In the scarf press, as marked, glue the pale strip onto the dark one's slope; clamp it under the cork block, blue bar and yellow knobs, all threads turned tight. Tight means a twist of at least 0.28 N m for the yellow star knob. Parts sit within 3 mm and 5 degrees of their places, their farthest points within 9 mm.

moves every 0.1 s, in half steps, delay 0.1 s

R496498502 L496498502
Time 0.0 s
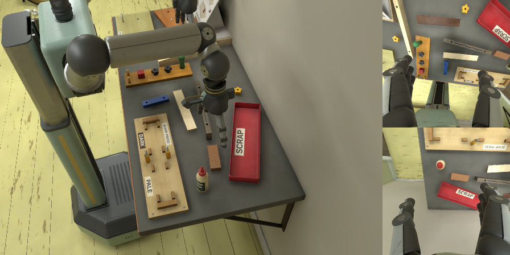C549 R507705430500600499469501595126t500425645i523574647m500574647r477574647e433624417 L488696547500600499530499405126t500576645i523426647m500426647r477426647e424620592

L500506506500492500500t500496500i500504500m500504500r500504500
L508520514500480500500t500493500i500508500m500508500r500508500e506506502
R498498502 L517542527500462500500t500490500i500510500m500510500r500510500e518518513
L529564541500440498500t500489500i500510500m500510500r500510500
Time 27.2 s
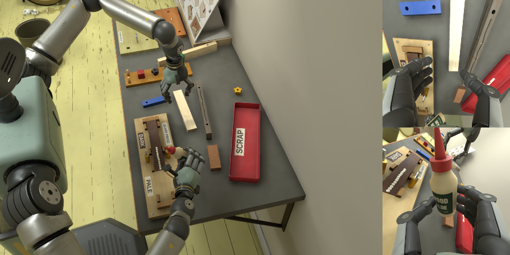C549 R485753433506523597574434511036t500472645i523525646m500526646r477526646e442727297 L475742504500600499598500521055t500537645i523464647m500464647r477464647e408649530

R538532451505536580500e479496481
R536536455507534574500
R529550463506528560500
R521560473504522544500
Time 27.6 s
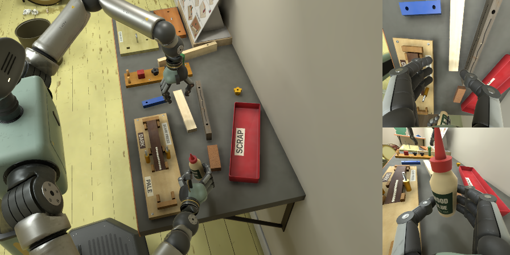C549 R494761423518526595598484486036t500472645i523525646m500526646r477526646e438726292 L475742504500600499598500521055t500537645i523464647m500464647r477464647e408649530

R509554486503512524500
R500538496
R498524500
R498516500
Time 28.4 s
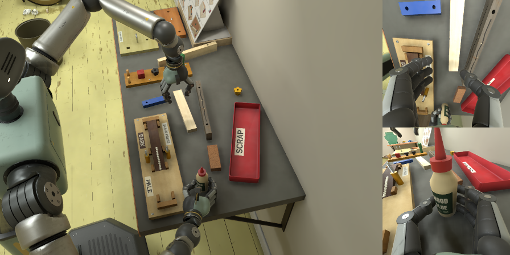C549 R496774420520527594598499479036t500472645i523525646m500526646r477526646e435731294 L475742504500600499598500521055t500537645i523464647m500464647r477464647e408649530

hold
hold
Rt500513496i500493498m500493499r500492498 L508512512500496500500t500502500i500498500m500498500r500498500
R498498500t500504499i500498500m500498500r500497500 L519528525500490500500
Rt500499500i500501500m500501500r500501500 L525552529502488500500t500502500m500498500r500498500
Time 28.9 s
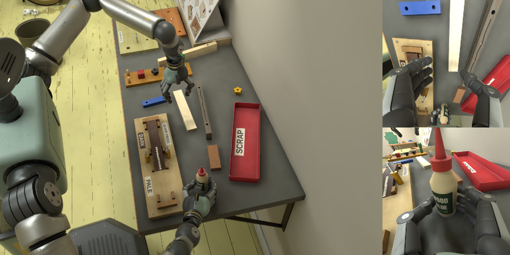C549 R495774420520528594598499479036t500472645i523525646m500526646r477526646e435731294 L476743505500600499598500522056t500537645i523464647m500464647r477464647e408650529

L523570529502490500500
Ri500501500m500501500r500501500 L513578517500494500500
R498496500t500499500i500501500m500501500r500501500 L502576506
Rt500497500i500503500m500503500r500503500 L496558500
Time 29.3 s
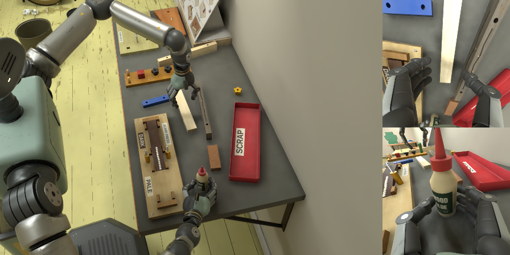C549 R496774420520528594598499479040t500470645i523527647m500528646r477528647e435731294 L481757511499600500596501529059t500539645i523463647m500463647r477463647e414658529

R496496498t500493500i500508500m500507500r500508500 L496536500e508536506
R494492490t500490500i500510500m500510500r500510500 L498516500
R493488478t500492500m500508500
R489482462t500495500i500505500
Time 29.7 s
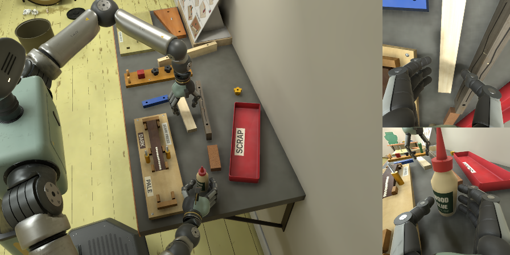C549 R495773419521528594598499479050t500465645i523533647m500533647r477534647e435730293 L481766511499600500596501529059t500539645i523463647m500462647r477462647e415665530

R488474452
R488460452
R487446460
R495422468492500500500
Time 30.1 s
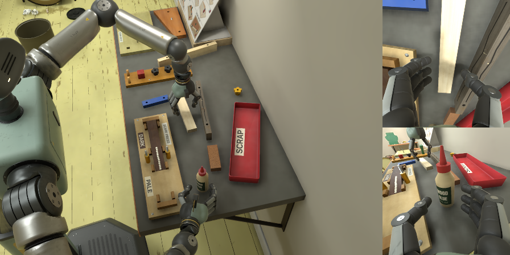C549 R493768410521528594598499479059t500461645i523537647m500538647r477538647e431721286 L481766511500600500596500529059t500539645i523463647m500462647r477462647e415665530

R503408476482498499500
R515408479466494495500
R523420477450490492500
R529440473442488494500
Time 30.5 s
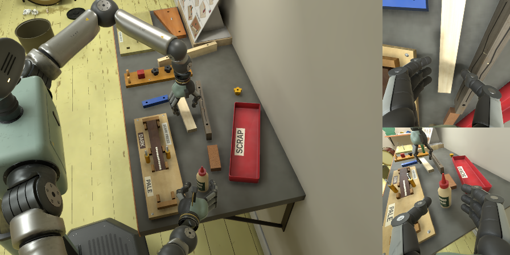C549 R495750403520540590598495481060t500461645i523537647m500538647r477538647e432706281 L481766511500600500596500529059t500539645i523463647m500462647r477462647e415665530

R533464471440486496500e586510557
R531480471440484496500e603506578
R525488477448484498500e593504580
R517494485460486501500e575494571 L496498500
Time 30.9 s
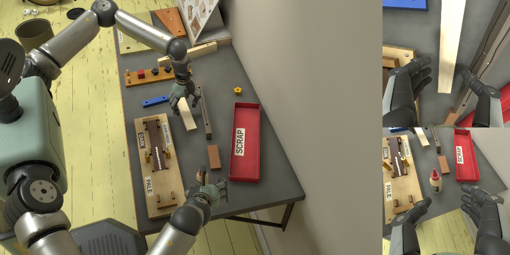C549 R502742396515573567599485495060t500461645i523538647m500538647r477538647e448705290 L481766511500600500596500529059t500539645i523463647m500462647r477462647e415665530

R512498490468488501500e560468554
R512498492468488501500e549434540
R512498490468490501500e541416536
R514496491470488501500e537406537
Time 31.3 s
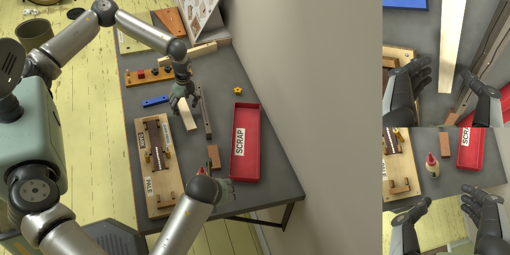C549 R506742393509588546599485508060t500461645i523538647m500538647r477538647e460697301 L481766511500600500596501529059t500539645i523463647m500462647r477462647e415665530

R516496489468486501500e534402547
R519496487466486503500e534402561
R519498485464486503500e529404569
R517498485464486503500e525412577
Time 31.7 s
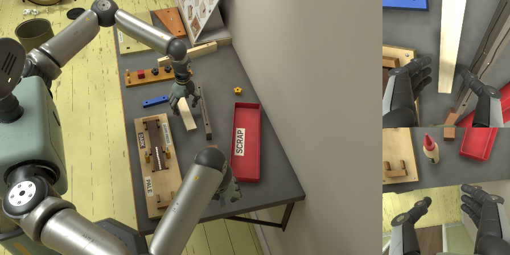C549 R510742389505597525597490521060t500461645i523538647m500538647r477538647e467677310 L481766511500600500596500529059t500539645i523463647m500462647r477462647e415665530

R515498487468488505500e519426577
R510498488474490505500e515446571
R504500492e508472542
hold
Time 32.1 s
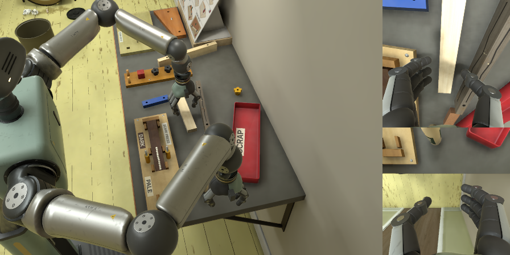C549 R514742386500600502595499530060t500461645i523538647m500538647r477538647e471661325 L481767511500600500596501529059t500539645i523463647m500462647r477462647e415665530

R498498498
hold
hold
hold
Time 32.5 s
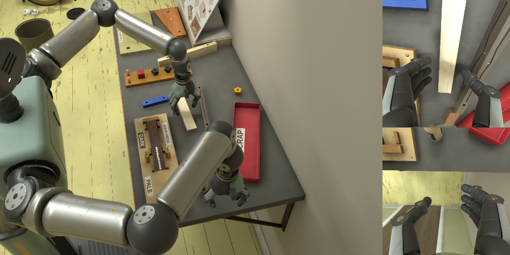C549 R514742385500600500595500531060t500461645i523538647m500538647r477538647e471660326 L481766511500600500596500529059t500539645i523463647m500462647r477462647e415665530

R496500500
hold
R496498500
hold
hold
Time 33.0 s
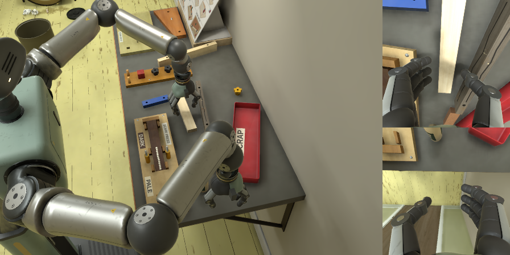C549 R514742385500600500595500531060t500461645i523538647m500538647r477538647e471660326 L481766511500600500596500529059t500539645i523463647m500462647r477462647e415665530

L500510502t500499500i500501500m500501500r500501500
L500522504502500498500m500501500r500501500
L500530502t500493500i500504500m500504500r500504500
L498530500t500499500i500501500m500501500r500501500
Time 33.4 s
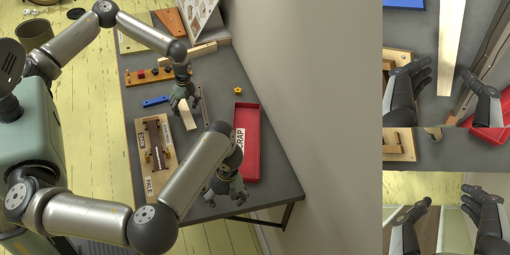C549 R514742385500600500595500531060t500461645i523538647m500538647r477538647e471660326 L481770511500600501596500529058t500539645i523463647m500463647r477463647e416666530

L496528500t500496500i500502500m500502500r500502500
L496526500t500499500
L496516500t500499500
Lm500501500r500501500
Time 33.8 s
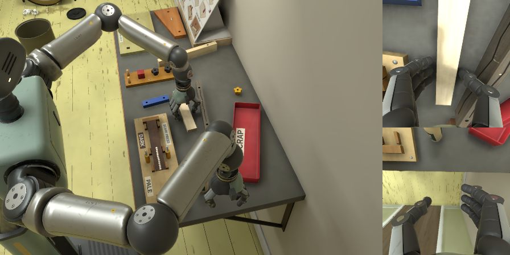C549 R514742385500600500595500531060t500461645i523538647m500538647r477538647e471660326 L481776511500600501596500529053t500535645i523465647m500465647r477465647e417670530

L498498500
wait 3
Lt500497500i500504500m500504500r500504500
Lt500493500i500507500m500507500r500507500
Lt500490500i500510500m500510500r500510500
Lt500496499i500502499m500502499r500502499
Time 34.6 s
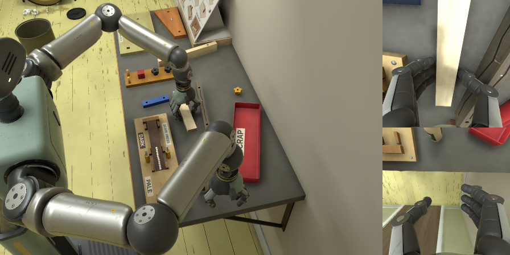C549 R514742385500600500595500531060t500461645i523538647m500538647r477538647e471660326 L481776511500600501596500529045t500532645i523469647m500470647r477470647e417670530

Lt500486496i500507498m500507498r500507498
Lt500476492i500512497m500512497r500512497
Lt500470487i500517495m500517495r500517495
Lt500472488
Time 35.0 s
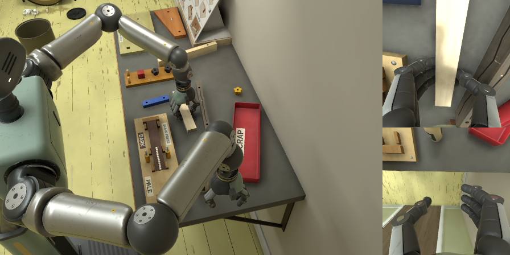C549 R514742385500600500595500531060t500461645i523538647m500538647r477538647e471660326 L481776511500600501596500529034t500526644i523474646m500473646r477473646e417670530

L498486500i500517495m500517495r500517495
L498468500
L496442492t500473489
L493416476
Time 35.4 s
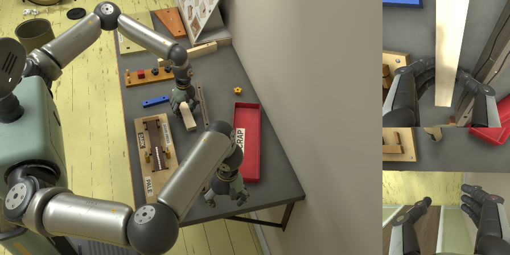C549 R514742385500600500595500531060t500461645i523538647m500538647r477538647e471660326 L481772512500600501596499529034t500525644i523474646m500474646r477474646e416669531

L486400449500502500500
L477398417
L472414391500502500500e507448468
L470442383500504500500e516446457
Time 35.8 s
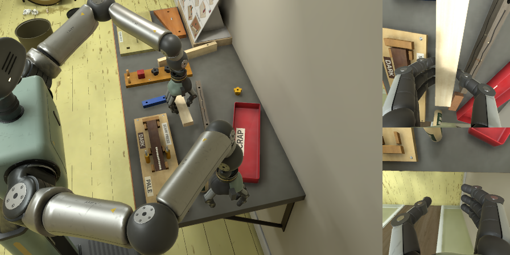C549 R514742385500600500595500531060t500461645i523538647m500538647r477538647e471660326 L478752498501600501596499528034t500525644i523474646m500474646r477474646e414659529

L466468379e524458451
L466488379498502502500t500474490i500516496m500516496r500516496e532478451
L466498379498504502500
L468498379
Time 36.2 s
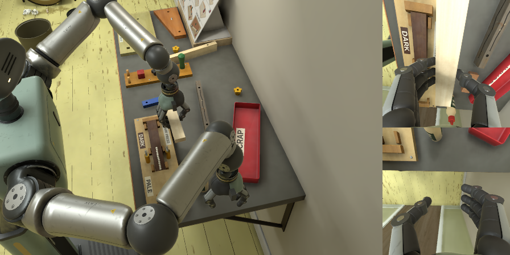C549 R514742385500600500595500531060t500461645i523538647m500538647r477538647e471660326 L471746472500600501597500526034t500525644i523474646m500474646r477474646e418650520

L468498381500504500500
L466498379t500475490i500515496
L466508383498502500500m500515496r500515496
L468524389498504500500e543514424
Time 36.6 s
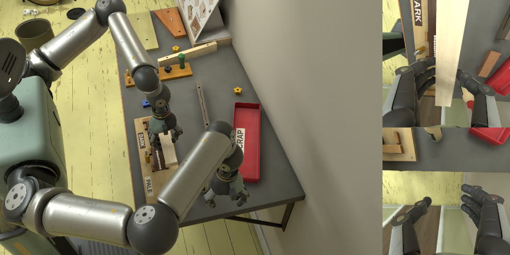C549 R514742385500600500595500531060t500461645i523538647m500538647r477538647e471660326 L465746446500600501597500524034t500526644i523474646m500474646r477474646e427649507

L475546413t500476491e541528433
L482570445e536544455
L489572476e527548473
L496554494e516536491
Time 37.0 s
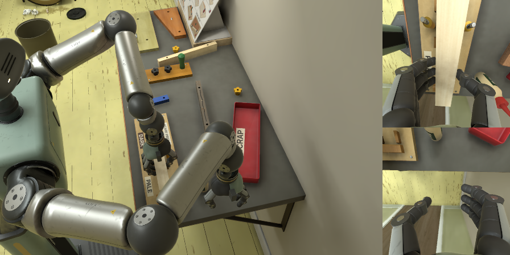C549 R514742385500600501595500531060t500461645i523538647m500538647r477538647e471660326 L460758429500600501598500522034t500526644i523474646m500474646r477474646e435655493

L498532502e508522498
hold
hold
hold
